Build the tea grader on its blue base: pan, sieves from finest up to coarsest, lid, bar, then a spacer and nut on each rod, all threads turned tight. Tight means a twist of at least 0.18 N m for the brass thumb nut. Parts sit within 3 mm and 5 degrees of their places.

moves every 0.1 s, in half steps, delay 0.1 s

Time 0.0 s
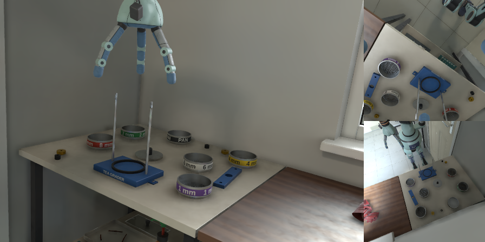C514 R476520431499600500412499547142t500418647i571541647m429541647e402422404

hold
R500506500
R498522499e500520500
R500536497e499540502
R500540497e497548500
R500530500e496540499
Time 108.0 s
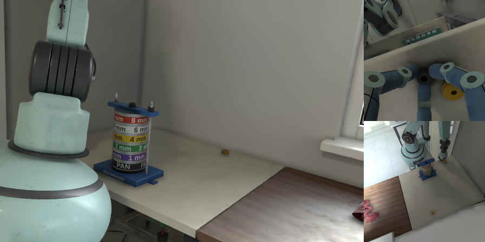C514 R408600515500600500492500600015t500484647i513507647m486508647e425454499

Rt500509496i487493493m512493493
Rt500512495i485492492m515492492
Rt500511495
R500494500i486492492
R500484500
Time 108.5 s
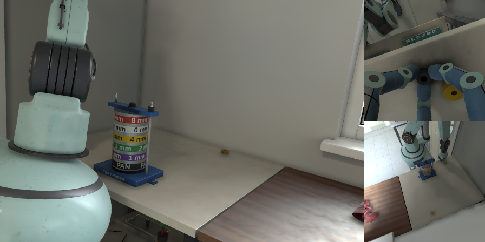C514 R408600515500600500491500600013t500485646i512507646m487507646e425454499

R500468500
R500458500
R500470500
hold
hold
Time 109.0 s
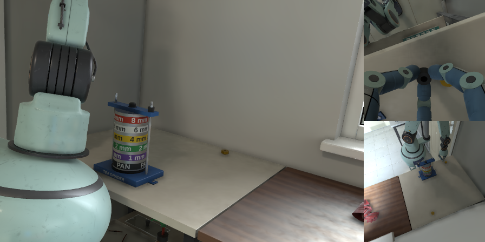C514 R408593515500600500491500600013t500485646i512507646m487507646e427449493

hold
R503478500500498500500
R504452501500494500500
R511426498500480500500
R520408497500466500500
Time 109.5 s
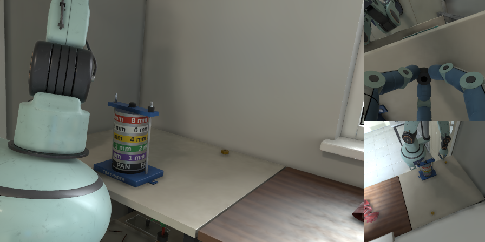C514 R409586515500600500487500599013t500485646i512507646m487507646e431443484

R533400494500458500500
R543398494498454499500
R552404493498452499500
R559408493500452497500
R569412493500454497500
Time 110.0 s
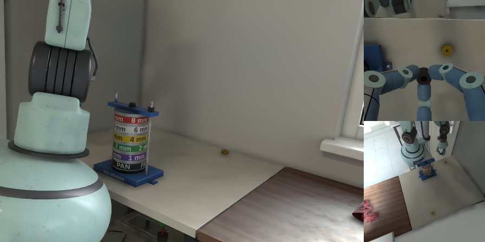C514 R420560513499600500449500586013t500485646i512507646m487507646e442432456

R575416492498454499500
R579424490498454499500
R585428492500452497500
R587440491500456497500
R585454492500462497500
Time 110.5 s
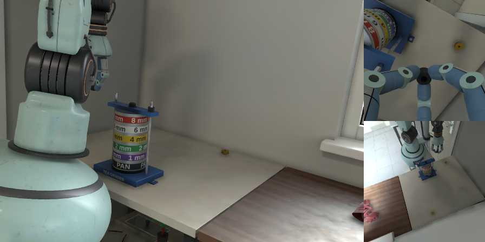C514 R440538511499600500417499556013t500485646i512507646m487507646e443430435

R566484493500476497500
R542510496500490497500
R521516498
hold
R500500500500500497500
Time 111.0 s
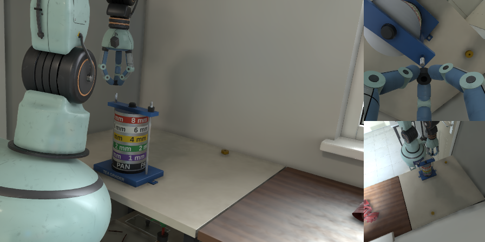C514 R452536509499600500410499543013t500485646i512507646m487507646e440430435

R500500500i486491491m514494492
hold
hold
hold
R502514501
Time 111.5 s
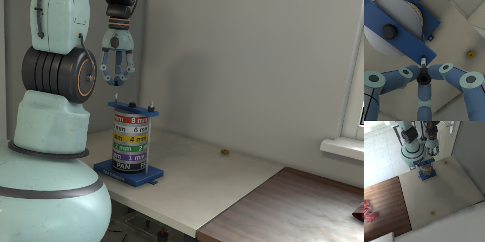C514 R452536509500600500410500543012t500485646i512506646m488507646e440430435

R502528501
R500528503
R500520500
R500514500
R500512500m513493493
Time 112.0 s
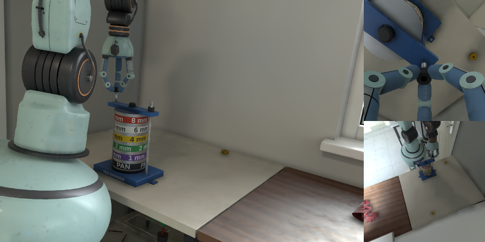C514 R452542510500600500410500543012t500485646i512506646m488507646e441430439

hold
R500502500
hold
hold
R500512500
R500526500
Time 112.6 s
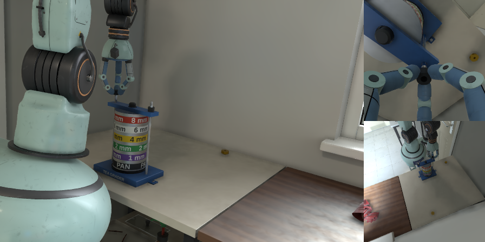C514 R452543510500600500410500543012t500485646i512506646m488507646e441430440

R500530500
R500524500
R500514500
hold
hold
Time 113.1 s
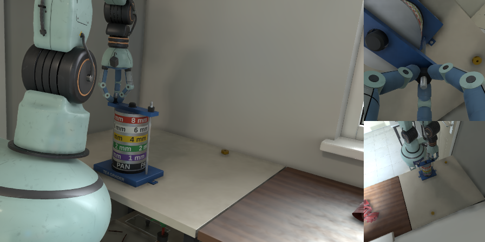C514 R452549510500600500410500543012t500485646i512506646m488507646e442431444

Rt500508496i489494494m510494495
R500498500t500503499i496498498m503498498
Rt500499500i501500500m499501500
Rt500497500i503501500m498502500
R500498500t500495500i504502500m496503500
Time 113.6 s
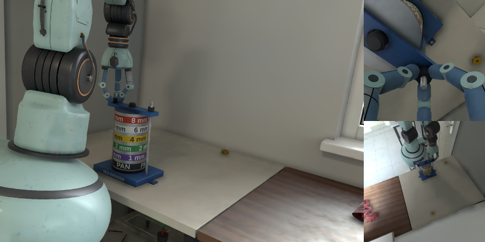C514 R452549509500600500410500543018t500483646i514508646m486508646e442431444

R500494500t500483500i515509500m486508500
R500476500t500486500i513508500m488507500
R503458502500498500500t500491500
R522446513500494500500
R546448528500490500500
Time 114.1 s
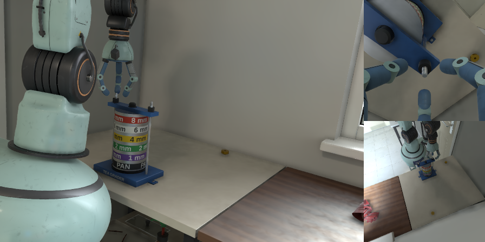C514 R454541511500600500409500541047t500468646i527515646m474515646e441430439

R572468544500484500500
R589490554500482500500
R594508557498480499500
R593518556498480499500
R594526557501480498500
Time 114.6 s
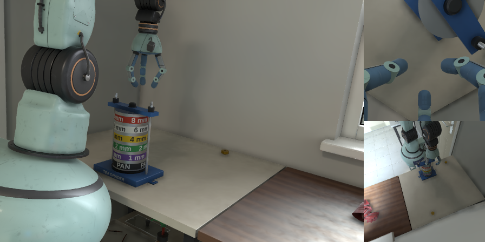C514 R477538525499600499403499525047t500468646i528516646m473516646e446433456

R593530556501480498500
R593534556501480498500
R590538557501480498500
R588542555502480497500
R589544554502480497500
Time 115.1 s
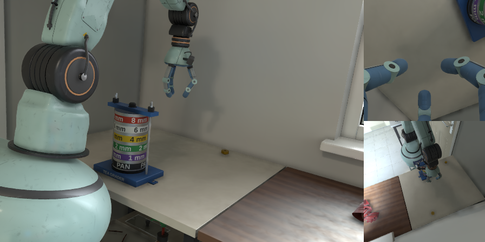C514 R501547540499600500400499507047t500468646i528516646m473516646e460442477

R588546553501480498500
R587548554500480497500
R585552553500480497500
R582556554501480498500
R583560552501480498500
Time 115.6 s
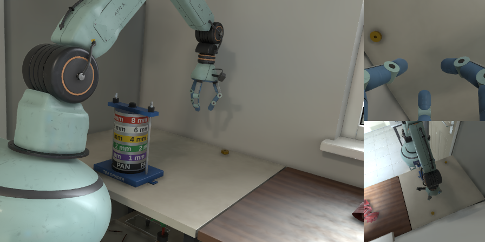C514 R527562555499600499401499486047t500468646i528516646m473516646e476460493

R580562550501480498500
R576568549501480498500
R571572545503482500500
R563582540503484500500
R551586532501486498500
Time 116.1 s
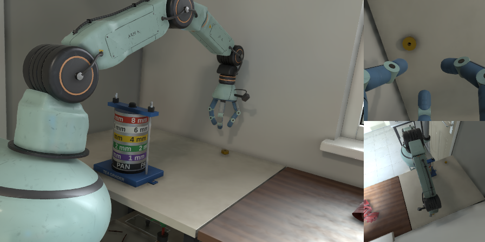C514 R545578566499600499404499471047t500468646i528516646m473516646e491488504

R529576521501490498500
R510558510
R500530503
R499510502
R499502502501500498500
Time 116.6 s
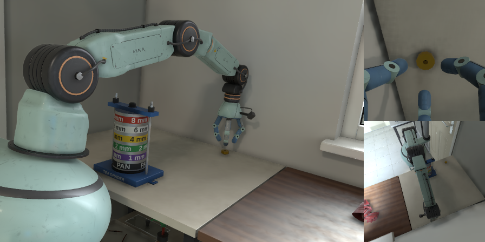C514 R549591569499600500406499466047t500468646i528516646m473516646e495501507

hold
R500500500
R500502500
R500512497
R501524496
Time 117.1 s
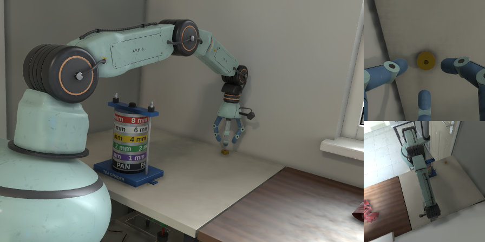C514 R549592569500600500406500466047t500468646i528516646m473516646e494501507

R501534496
R501540498
R500534500
R500522500
R500512500
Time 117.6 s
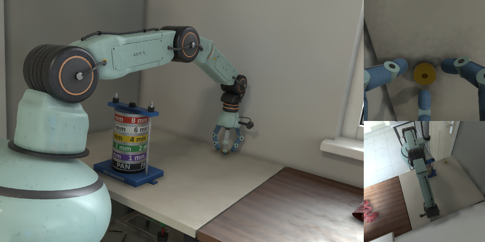C514 R549600568500600500406500466047t500468646i528516646m473516646e495505508

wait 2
Rt500504500i496498500m503498500
hold
Rt500504500m503498500
Rt500504500i496498500m503498500
Rt500504500m503498500
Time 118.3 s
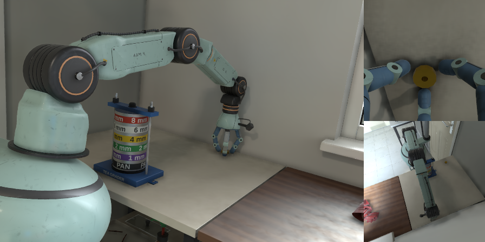C514 R549601568500600500406500466039t500473646i524514646m476514646e495506508

Rt500504500i496498500m503498500
Rt500504500i496498500m503498500
Rt500504500m503498500
Rt500504500i496498500m503498500
Rt500504500i496498500m503498500
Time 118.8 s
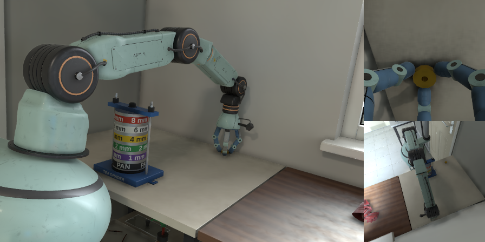C514 R549601568500600500406500466028t500479646i519511646m480511646e495506508

Rt500499500i501500500m504498500
Rt500502499i497498499m503498499
Rt500508496i490494495m509495495
Rt500512495i485492493m513493493
R500498500t500509496i489494494m509495495
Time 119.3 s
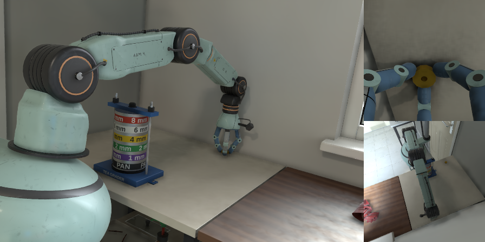C514 R549601568500600500406500466024t500480646i517510646m483510646e495506508

R500492500i490494495
R500484500m509494496
R500468500
R498458499
R498470499
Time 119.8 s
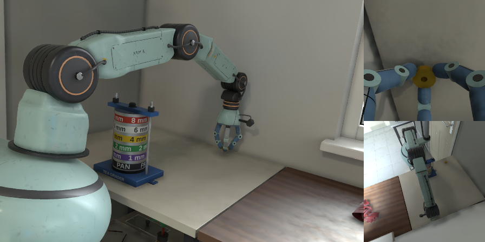C514 R549595568500600500406500466024t500481646i517510646m483510646e495501507

R500488500
hold
hold
R495482494
R486462485
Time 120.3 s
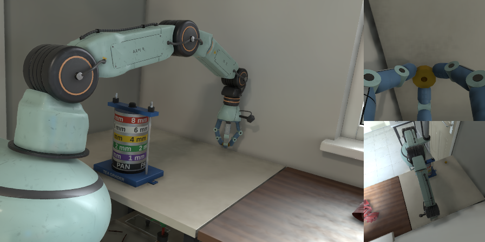C514 R548592567500600500406500466024t500481646i517510646m483510646e494499507

R472446467500498500500i490492495m510493495
R457438450500496500500
R448434438500494500500t500510496i489492494m511493494
R445436436497492500500t500511495i487491493m512492493
R443440435497492500500t500512494i486491492m514491492
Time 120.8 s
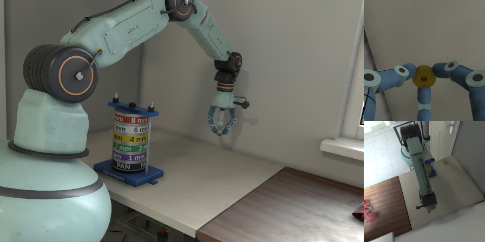C514 R537576554501600500407501463023t500480646i517510646m483510645e486472498

R443442435499492502500m513492493
R442442434499492502500
R440444433499494502500t500512495
R440444433499494502500
R441444431497492500500
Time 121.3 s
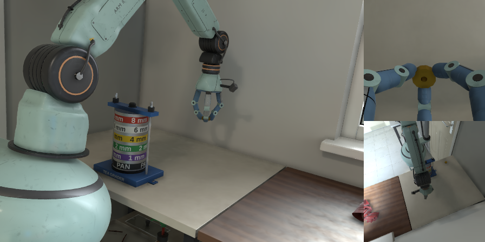C514 R521561536500600501410501457023t500480646i517510646m483510645e472450482

R441446431497492500500
R438448431499492502500
R439448430499492502500
R441448431499492502500m512491493
R441450431499494502500
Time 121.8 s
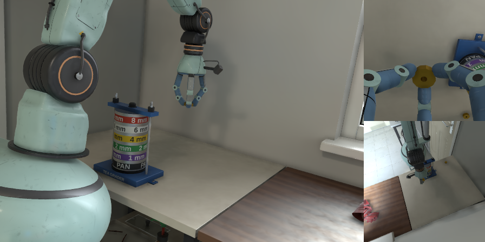C514 R504547517501600501413501450023t500480646i517510646m483510645e454436464

R439452430497494500500
R436452428497492500500
R438454429499492502500
R439460430499494502500
R443466432499494502500
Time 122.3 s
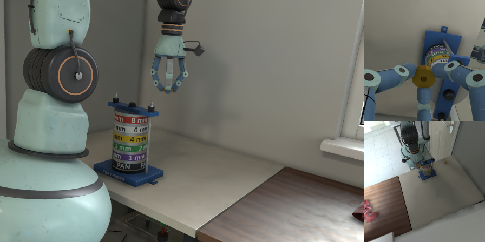C514 R487535497501600501417501445023t500480646i517510646m483509645e434430442

R457486450
R473506469t500513494i487490493
R489510487t500511495i489491494m510492495
Rt500509496i492493496m507494496
hold
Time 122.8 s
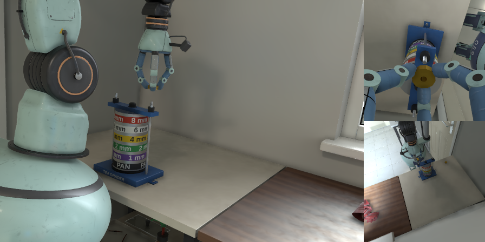C514 R481534490500600500418500443023t500480646i517509646m483509645e427431434

hold
R500512500
R498524499
R497530500
R498530499
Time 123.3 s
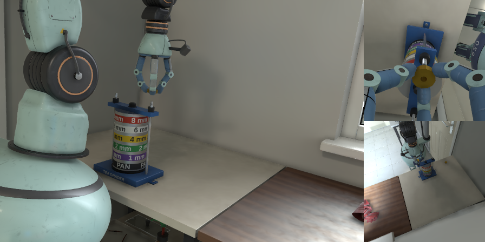C514 R480538489500600500418500443024t500480646i517509646m483509645e429430436

R500522500
R500514500
R500512500
R500510500
R500506500
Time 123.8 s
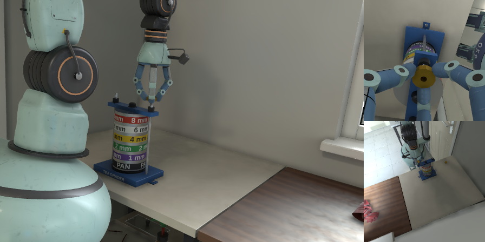C514 R480543489500600500418500443024t500480646i517509646m483509645e431430438

hold
hold
Rt500510496i490492495m508493496
R500500500t500511496m509493496
R500508500m509492495
R500514500t500511495i489492494m510492495
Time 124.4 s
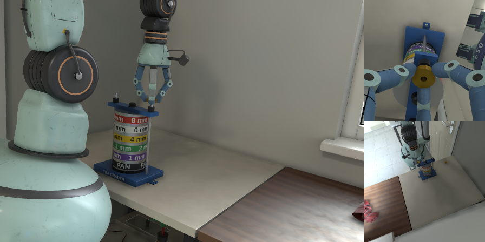C514 R480544489500600500418500443024t500480646i517509646m483509646e432430438

R500510500500506500500t500512495
R499502502500518500500i489491494
R499502502500554500500t500513494i487490493m512491494
R499502502500592500500
R499502502500608500500
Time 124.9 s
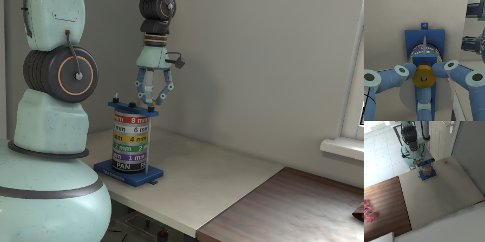C514 R480545489500600500402500479023t500480646i518509646m483509645e432430439

R500502500502610501500
R500502500502610501500
R499502502499612502500
R499502502499612502500
R500502500502612501500
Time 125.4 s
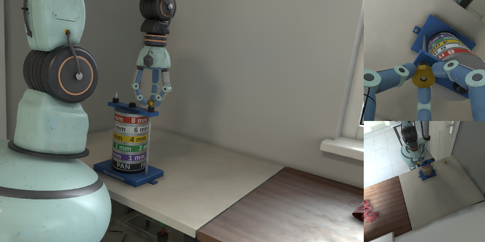C514 R480545490500600499432501573023t500480646i517509646m483509646e433430439

R500502500503612500500
R500502500500612500500i486491493m511490493
R500502500500612500500
R500502500502614501500
R500502500502612501500
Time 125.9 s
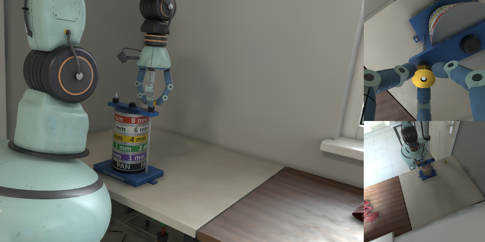C514 R481545490500600500529500596023t500480646i517509646m483509646e433430439

R500502500502614501500
R500502500500612500500
R500502500500612500500
R500502500502612501500
R500500500503614500500
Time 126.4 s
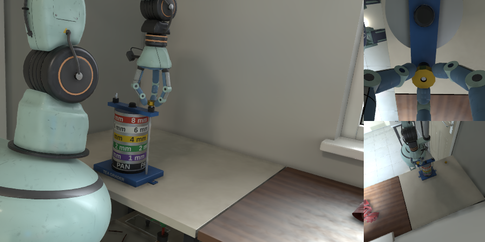C514 R481545490500600500597500523023t500480646i517510646m482509646e433430440

R498500499500614500500
R498502499500612500500
R500502500500610500500
R498500499500612500500
R498502499500610500500
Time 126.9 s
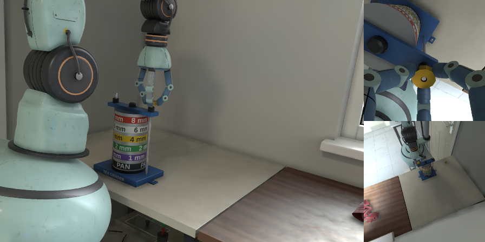C514 R481545489500600499568500427023t500481646i517510646m483509646e433430440

R498502499501610498500
R498500499501612498500i487489492
R497500500500612500500
R497502500502610501500
R499502502502604501500
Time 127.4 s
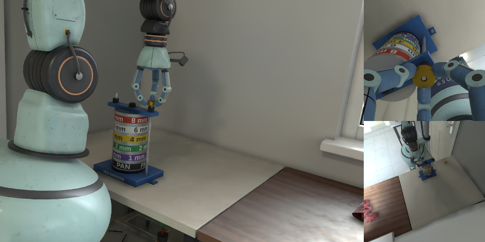C514 R481545489500600500463500407023t500480646i517509646m483509645e432430439

R500500500500564500500
R500500500500524500500
hold
hold
R499502502500496500500t500507497i493495497m505495497
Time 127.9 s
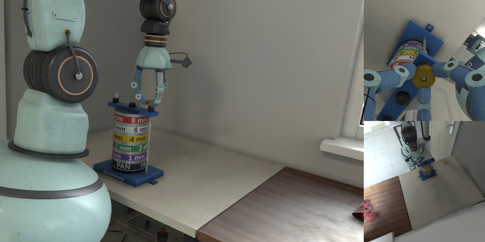C514 R480545489500600500446500416023t500480646i517509646m483509645e432430439

R499502502500494500500t500501500i500500501m501500500
R500500500500494500500t500498500i502501500m498501500
R500502500499486502500t500496500i503502500m496502500
R500502500497448500500
R500500500498410499500i502501500m498501500
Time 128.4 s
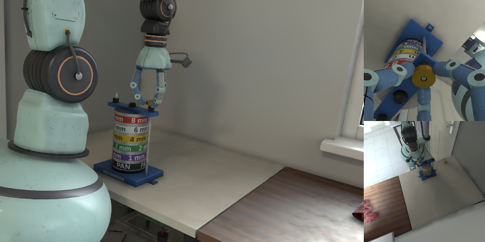C514 R480545489500600499462499407030t500476646i520511646m480511646e433430440

R500500500500392500500t500498500i502501500m499501500
R500500500500388500500i502501500m499501501
R500500500500388500500m498501501
R500500500500390500500t500499500i501501500
R500500500500390500500m499501500
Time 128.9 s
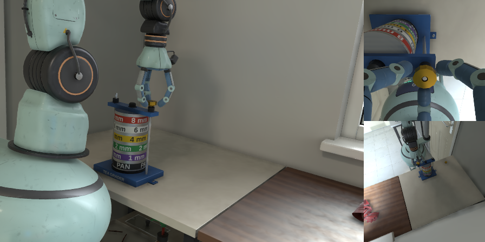C514 R480545489500600500568500427035t500474646i523513646m478512646e432430439

R500500500500388500500
R500500500498390499500
R500502500498388499500
R500502500500388500500
R500500500499388502500
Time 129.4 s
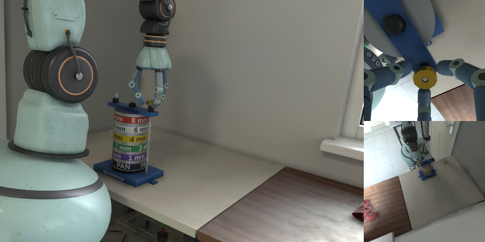C514 R480546489500600500599500512036t500474646i523513646m477513646e432430439

R500500500498390499500
R500500500500388500500
R500500500500388500500
R502500501498390499500
R500500500498390499500
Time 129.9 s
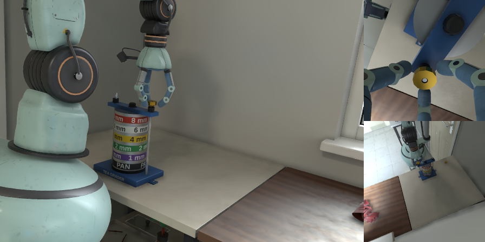C514 R480545489500600500540500592036t500474646i523513646m477513646e433430439

R500500500497388500500
R500500500499390502500
R500500500500390500500
R500500500500390500500
R500500500498388499500
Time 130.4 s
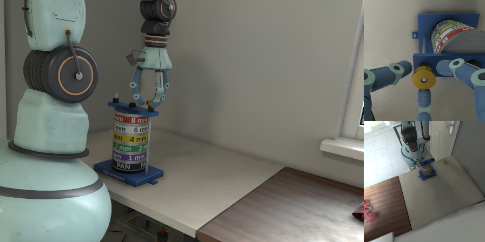C514 R480545489500600500441500580036t500474646i523513647m477513646e433430440

R500502500498390499500
R500502500500388500500
R500500500500388500500
R500500500500388500500
R500500500500390500500
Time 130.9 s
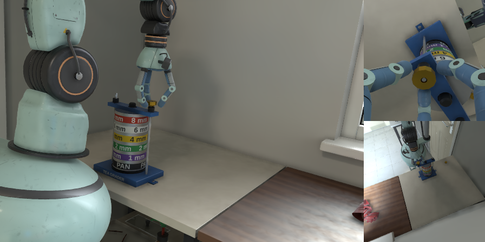C514 R480546489500600500401500489036t500474646i523513647m477513646e433430440

R500500500500396500500
R500500500498434499500
R500500500500476500500
hold
hold
